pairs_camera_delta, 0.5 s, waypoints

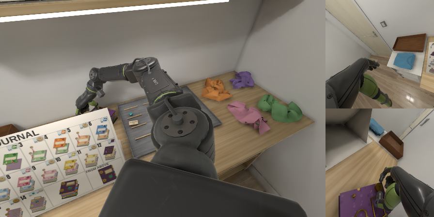R -378 32 749, 0 71 70, -88 33 -33, 15, tips 12 27 106, 22 68 108, 6 45 69, -10 42 61, -21 40 56. L -516 191 -55, 0 71 70, 97 18 -18, 96, tips 15 12 123, 21 -106 124, 4 -106 125, -13 -107 122, -28 -104 102. Base. Head -75 45. Camera 622, 0 -71 -70

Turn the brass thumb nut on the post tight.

R: position x=+0 y=-1 z=+0 rotation rx=-0.2 ry=-0.1 rz=-0.5 grip=-15 thumb thumb_x=-3 thumb_y=+12 thumb_z=-1 index index_x=+4 index_y=-14 index_z=-2 middle middle_x=+0 middle_y=+0 middle_z=-1 ring ring_x=+0 ring_y=+0 ring_z=+0 little little_x=+0 little_y=+0 little_z=+0 | L: position x=+0 y=+0 z=+0 rotation rx=+0.1 ry=+0.0 rz=-0.1 | base forward=+0 left=+0 turn_left=+0.0
